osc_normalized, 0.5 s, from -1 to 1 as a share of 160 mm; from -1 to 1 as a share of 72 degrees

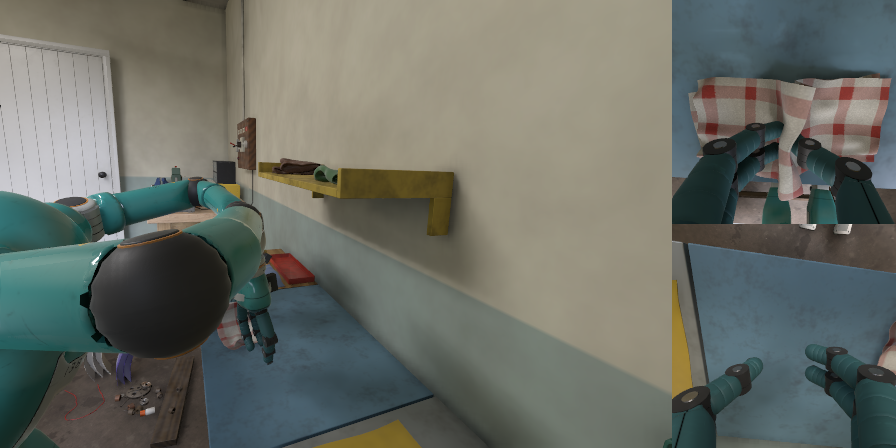R 452 -178 89, 14 0 -99, -17 98 -3, 40, tips 0 -29 146, 12 28 147, -12 28 147. L 456 101 54, 0 -1 -100, 2 -100 1, 1, tips 0 10 146, 12 -7 147, -12 -8 147. Base. Camera 335 -725 427, 42 89 -18, 91 -42 4

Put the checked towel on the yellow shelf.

[0.000, 0.000, 0.000, 0.000, 0.000, 0.000, 0.35, 0.000, 0.000, 0.000, 0.000, 0.000, 0.000, 0.000, 0.000, 0.000, -0.002, -0.006, 0.116, 0.001, -0.038, -0.024, 1.00, 0.000, 0.000, 0.000, 0.000, 0.000, 0.000, 0.000, 0.000, 0.000, 0.000, 0.000, 0.000]
